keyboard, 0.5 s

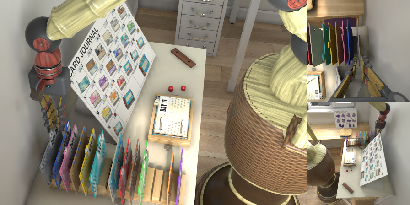R -223 909 671, -1 99 -17, -99 2 14, 13. Camera 1876, 3 77 64, 100 -5 0

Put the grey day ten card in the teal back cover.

> f1 x13
